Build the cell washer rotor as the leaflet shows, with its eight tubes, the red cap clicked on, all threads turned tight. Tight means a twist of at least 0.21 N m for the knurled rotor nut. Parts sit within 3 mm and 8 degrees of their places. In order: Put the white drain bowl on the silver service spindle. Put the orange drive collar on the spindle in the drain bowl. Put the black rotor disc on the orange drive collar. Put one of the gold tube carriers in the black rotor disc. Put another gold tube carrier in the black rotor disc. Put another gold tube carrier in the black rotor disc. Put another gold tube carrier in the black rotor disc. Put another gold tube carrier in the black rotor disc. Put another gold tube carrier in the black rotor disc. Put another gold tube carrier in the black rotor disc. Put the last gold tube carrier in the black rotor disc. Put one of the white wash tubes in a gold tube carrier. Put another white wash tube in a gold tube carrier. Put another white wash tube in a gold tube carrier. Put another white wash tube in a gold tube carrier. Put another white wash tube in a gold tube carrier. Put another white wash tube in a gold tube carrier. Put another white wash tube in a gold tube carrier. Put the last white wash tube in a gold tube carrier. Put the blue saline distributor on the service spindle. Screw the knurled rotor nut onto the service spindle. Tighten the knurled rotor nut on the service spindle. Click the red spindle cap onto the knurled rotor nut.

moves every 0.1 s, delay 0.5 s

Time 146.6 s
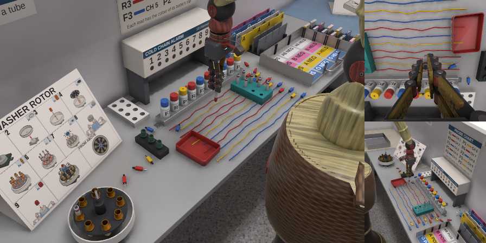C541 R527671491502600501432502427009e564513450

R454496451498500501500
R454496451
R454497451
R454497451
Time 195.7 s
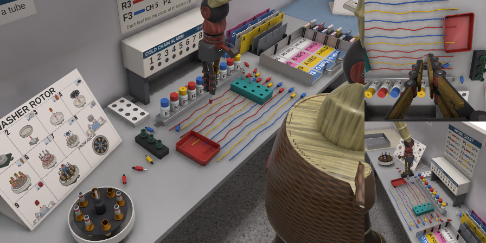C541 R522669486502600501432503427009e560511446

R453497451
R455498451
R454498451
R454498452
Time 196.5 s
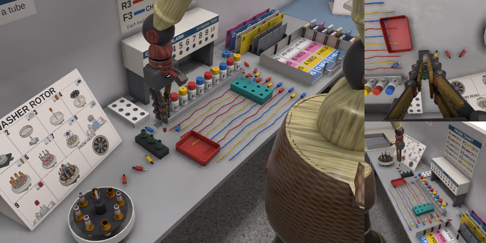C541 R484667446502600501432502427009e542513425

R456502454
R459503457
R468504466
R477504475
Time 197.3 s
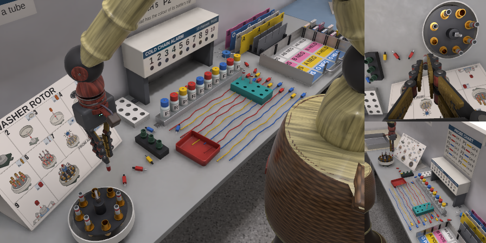C541 R446668407502600501432502427009e522526405

R501501500
hold
hold
hold
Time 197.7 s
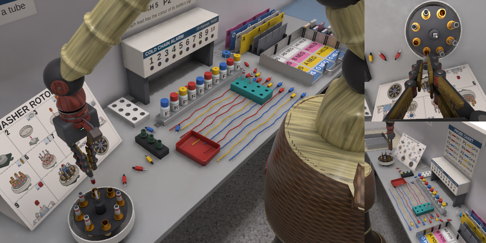C541 R439670399502600500432501427009e517530402

hold
R501498501
R502498502
hold
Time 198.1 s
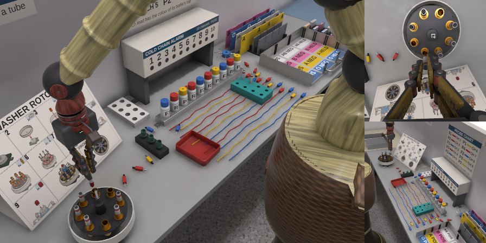C541 R438672399501600500432501427008e516531401

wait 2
R502505500
R503512499
R504516499
R502515500
R502519500
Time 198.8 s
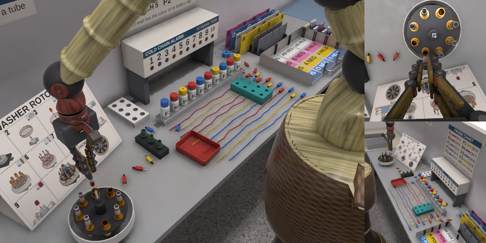C541 R438672399501600500432501427008e516531401

R502524501
R502523501
R501516501500500501510
R502507500500500501509
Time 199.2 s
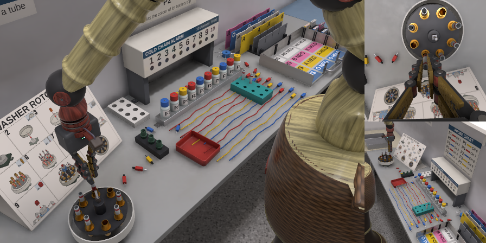C541 R439677399501600500432501427008e515534401

Re492505499
hold
hold
R501499501
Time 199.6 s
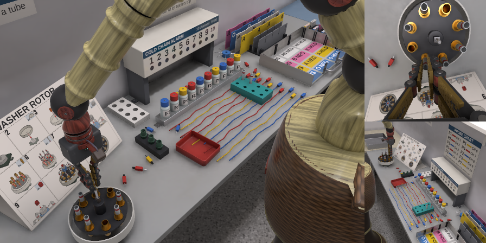C541 R439687399502600500432501427008e511540401

R501497501
R502486502
R506475505500500500506
R518475519
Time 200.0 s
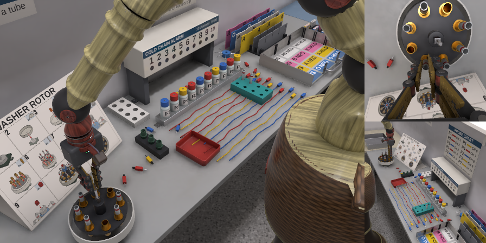C541 R439688398501600500432501427017e510541401

R532483535
R541491547
R543494551
R545497551
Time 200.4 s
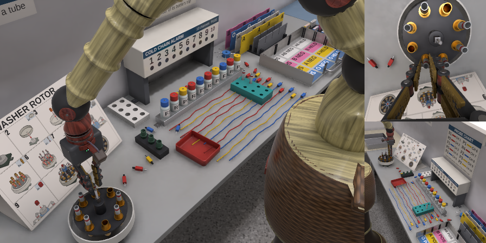C541 R439685399501600500432501427018e511540401

R545498550
R545498550
R545498551
R546499552
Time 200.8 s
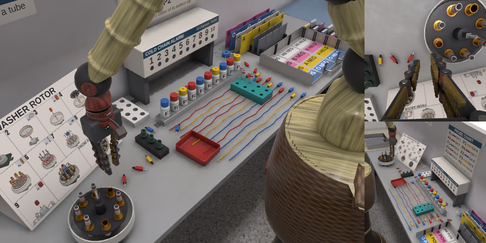C541 R452679414500600500432500427024e519530408

R546499552
R545499552
R545500552
R545501552
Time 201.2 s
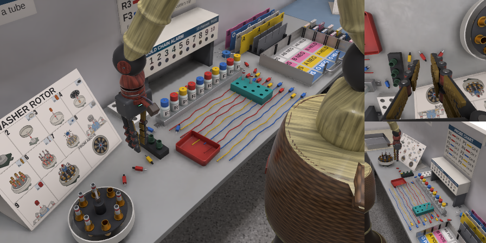C541 R470679434500600499432500427024e528524420

R545500551
R545501551
R545501552
R546502552
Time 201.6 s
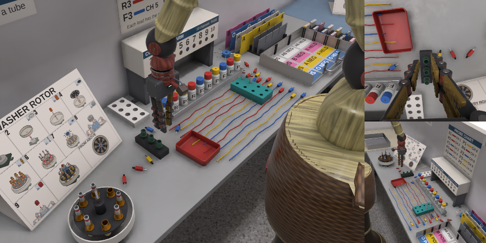C541 R488679456500600499432499427024e537520432

R545501551
R545502551
R545502551
R545502551
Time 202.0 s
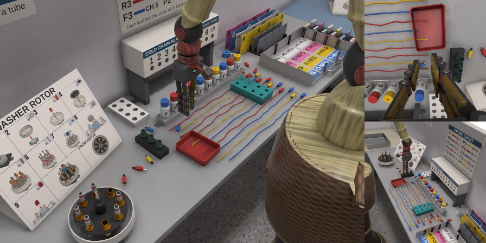C541 R506680477500600499432499427024e546519445

R544502551
R544503550
R545503550
R545503551502500498500
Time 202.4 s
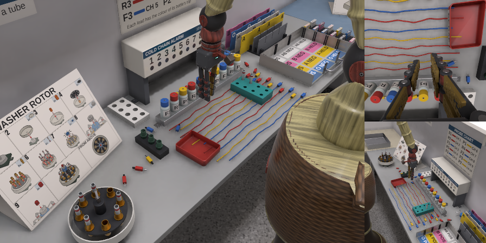C541 R525681498500600499432499427024e557520457

R544503551
R544505550
R543506549
R538508543
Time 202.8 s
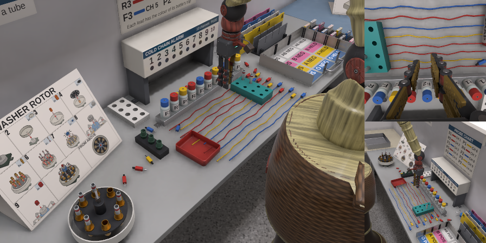C541 R543683519500600498432498427024e567523469

R531509534
R519510521
R508509509
R501506501
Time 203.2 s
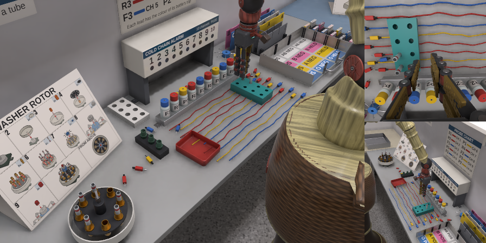C541 R561685540500600499432500427024e577529481

hold
hold
hold
hold
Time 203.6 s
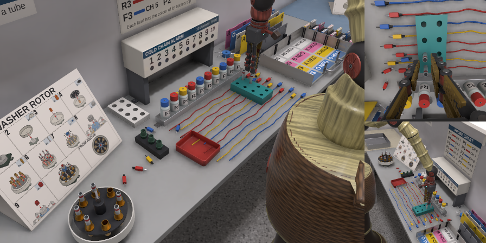C541 R572689553500600499432500427024e585536489

R501498499
R500498498
R500498497
hold
hold
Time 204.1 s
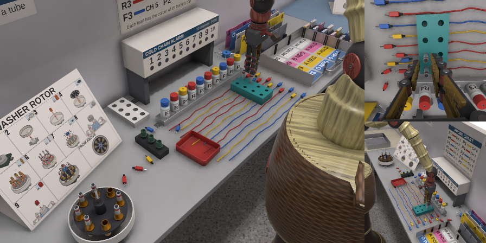C541 R571691553501600500432501427024e584538490

hold
R501506498
R501514498
R500518497
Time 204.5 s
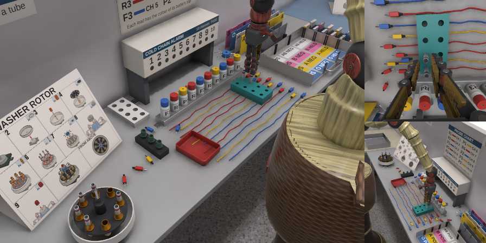C541 R571691553501600500432501427024e584538490

R500515499500500500476
R500509499
hold
R501498498
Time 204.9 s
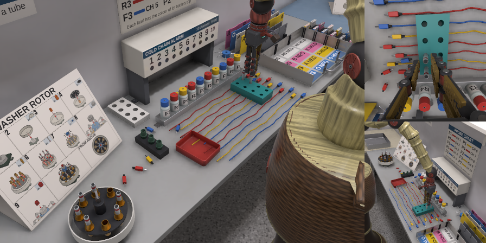C541 R572693552501600500432501427024e584538490

hold
hold
hold
hold
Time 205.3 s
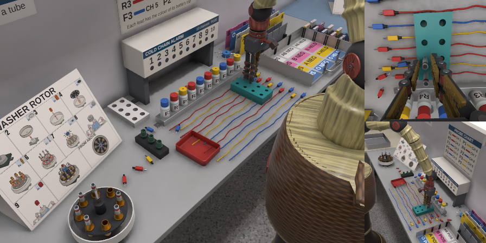C541 R571699552501600499432500427023e584543493

R500496499
R500485499
R499472497
R494462491
